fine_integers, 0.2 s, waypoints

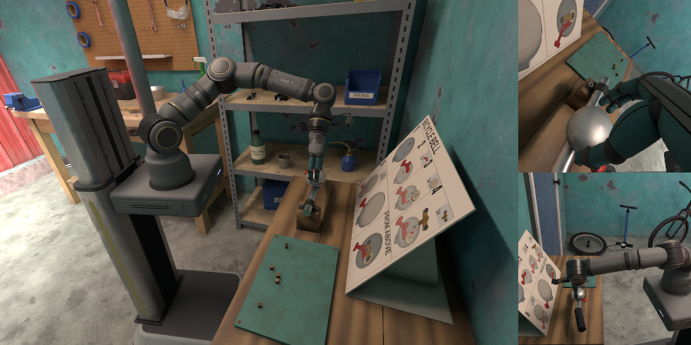R 520 -8 116, 1 1 -100, -28 -96 -1, 60, tips 12 3 105, 21 75 105, 6 75 106. Base. Camera 479 -676 506, -16 85 -50, 99 15 -7
52035,-798,11631,-31023,4414,-86,5952,1238,309,10458,2071,7497,10539,558,7546,10577,0,0,0

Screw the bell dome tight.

51917,-679,11703,-30902,-5673,-26,6086,1239,275,10455,1971,7598,10536,557,7641,10493,1,-10,-3
